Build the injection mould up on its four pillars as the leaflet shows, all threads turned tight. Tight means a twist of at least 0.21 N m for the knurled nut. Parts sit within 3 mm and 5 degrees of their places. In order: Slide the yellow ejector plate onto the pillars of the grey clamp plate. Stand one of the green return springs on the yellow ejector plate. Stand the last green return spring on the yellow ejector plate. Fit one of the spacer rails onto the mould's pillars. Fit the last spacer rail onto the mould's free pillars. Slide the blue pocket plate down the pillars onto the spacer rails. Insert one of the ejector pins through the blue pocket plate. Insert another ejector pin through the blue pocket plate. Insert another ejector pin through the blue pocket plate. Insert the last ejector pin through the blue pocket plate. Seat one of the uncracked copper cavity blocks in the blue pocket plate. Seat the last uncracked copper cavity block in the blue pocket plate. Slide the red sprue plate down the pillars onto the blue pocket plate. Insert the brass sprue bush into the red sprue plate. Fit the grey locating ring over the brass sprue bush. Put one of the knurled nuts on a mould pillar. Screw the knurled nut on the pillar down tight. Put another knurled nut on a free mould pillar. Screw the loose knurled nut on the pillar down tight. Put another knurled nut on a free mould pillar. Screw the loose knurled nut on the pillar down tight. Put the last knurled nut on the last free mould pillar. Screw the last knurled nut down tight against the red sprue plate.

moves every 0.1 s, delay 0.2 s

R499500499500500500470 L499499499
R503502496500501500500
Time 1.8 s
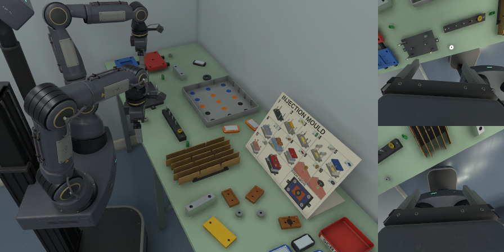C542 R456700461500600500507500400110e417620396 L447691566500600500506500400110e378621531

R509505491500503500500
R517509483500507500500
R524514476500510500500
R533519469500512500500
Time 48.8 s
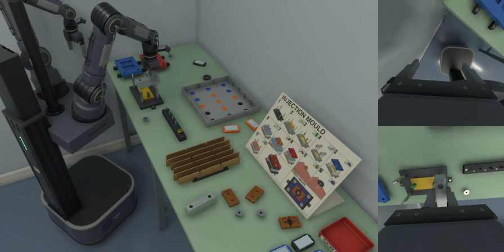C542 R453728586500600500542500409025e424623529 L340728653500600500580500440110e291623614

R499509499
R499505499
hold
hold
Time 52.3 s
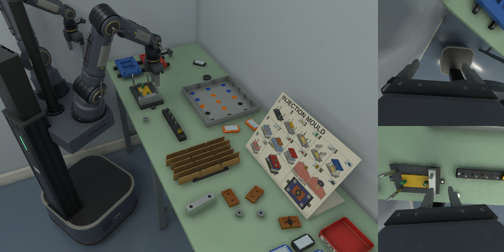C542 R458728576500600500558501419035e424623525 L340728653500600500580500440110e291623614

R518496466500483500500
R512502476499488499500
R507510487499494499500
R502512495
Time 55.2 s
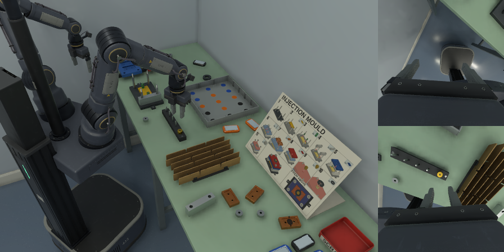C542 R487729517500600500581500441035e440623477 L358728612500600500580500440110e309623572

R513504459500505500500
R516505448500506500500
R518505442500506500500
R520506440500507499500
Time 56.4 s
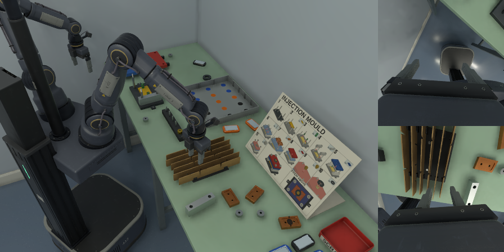C542 R507736455500600501564501423045e450628476 L358728612500600500580500440110e309623572

R515506452500506499500
R511506465499504499500
R507508475499503500500
R504510487
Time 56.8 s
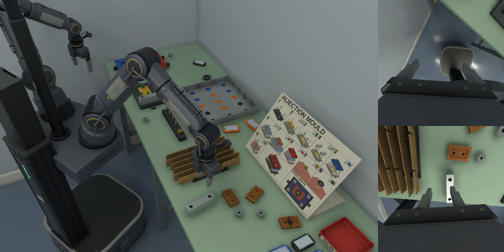C542 R515739432500600501556501417045e463637472 L358728612500600500580500440110e309623572

R501510494500501499500
R499507499
R499504500
R499502500
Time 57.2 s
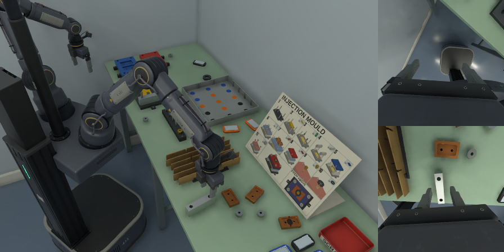C542 R517743425500600500554501416045e468643469 L358728612500600500580500440110e309623572

hold
hold
hold
hold
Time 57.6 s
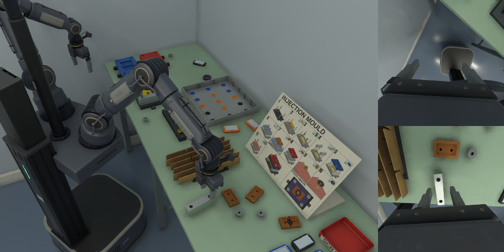C542 R517744425500600500554500416045e468643469 L358728612500600500580500440110e309623572

hold
R499499501
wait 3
R497505500
R496511501
R495517502
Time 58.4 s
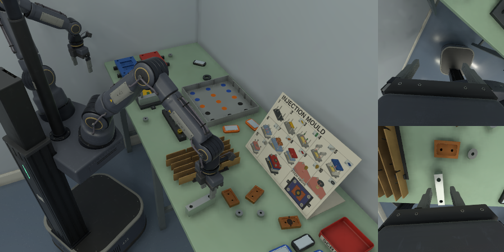C542 R517744425500600500554500416045e468643469 L358728612500600500580500440110e309623572

R496520502
R497520502500500500500
R498519501
R498516500
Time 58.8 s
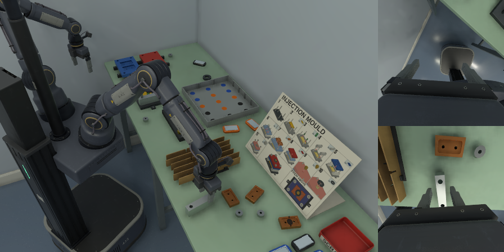C542 R516752426500600500554500416045e470645468 L358728612500600500580500440110e309623572

R498513499
R499507500
hold
hold
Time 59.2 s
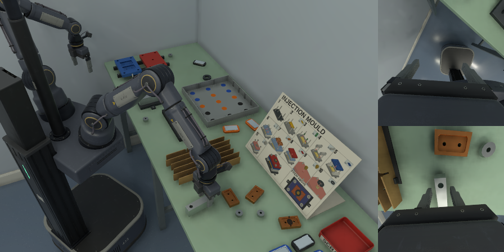C542 R515759426500600500554500416045e473649467 L358728612500600500580500440110e309623572

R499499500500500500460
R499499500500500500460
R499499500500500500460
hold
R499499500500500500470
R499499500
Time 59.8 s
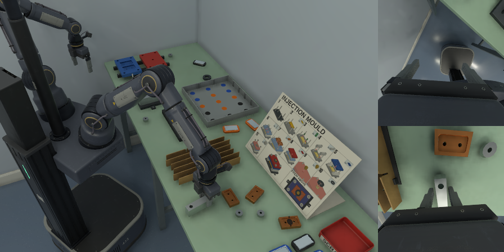C542 R515759426500600500554500416030e473649467 L358728612500600500580500440110e309623572

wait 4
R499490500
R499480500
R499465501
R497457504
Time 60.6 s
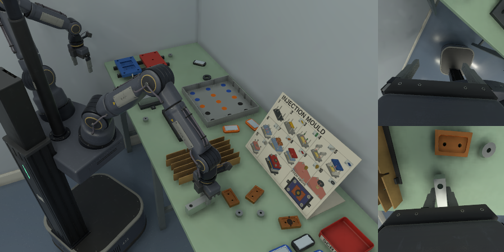C542 R516757426500600500554500416025e473648467 L358728612500600500580500440110e309623572

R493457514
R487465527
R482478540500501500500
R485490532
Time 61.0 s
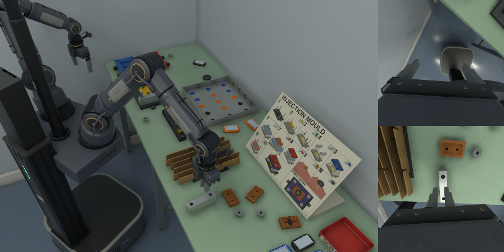C542 R514741430500600500554500416008e465640470 L358728612500600500580500440110e309623572

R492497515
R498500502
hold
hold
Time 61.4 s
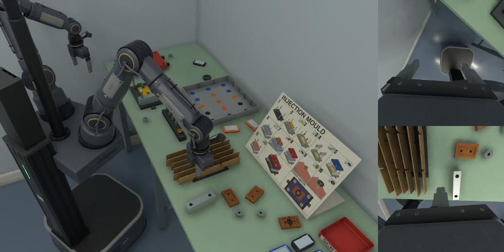C542 R510737440500600500553500415000e456632474 L358728612500600500580500440110e309623572

R502502494500500500540
R505506487500501500540
R508510481500501500540
R510511478500501500540
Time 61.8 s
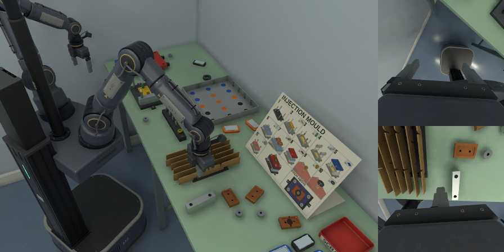C542 R510737439500600500553500415000e457632474 L358728612500600500580500440110e309623572

R509510480500501499527
R507508484500501499500
R504505488500501500500
R503504491500501500500
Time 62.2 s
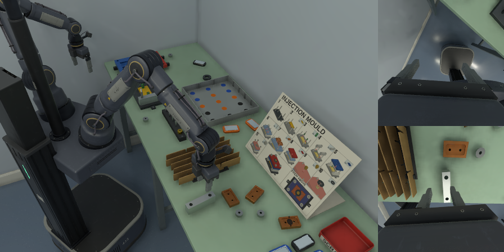C542 R514742431500600500552500414046e464638472 L358728612500600500580500440110e309623572

R502502494
hold
R500500499
hold
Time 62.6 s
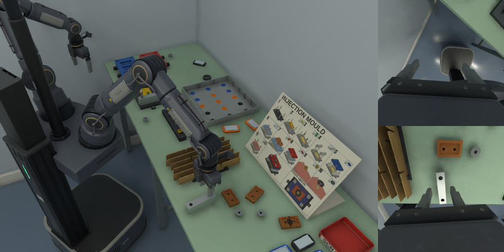C542 R516744427500600500551500414046e467641470 L358728612500600500580500440110e309623572

hold
hold
R499505500
R499511500
R499518500
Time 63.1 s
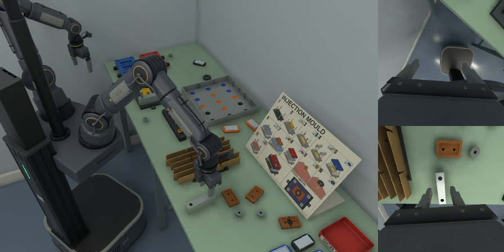C542 R516744427500600500551500414046e467641470 L358728612500600500580500440110e309623572

R499520500
R498521500
R499519500
R499516500
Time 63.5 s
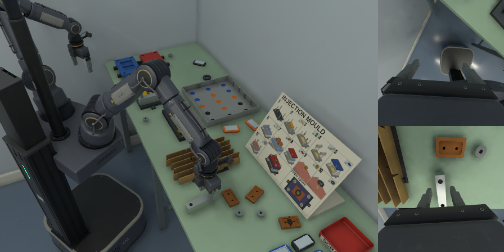C542 R516752427500600500551500414046e470645469 L358728612500600500580500440110e309623572

R499513500
hold
R499502500
hold
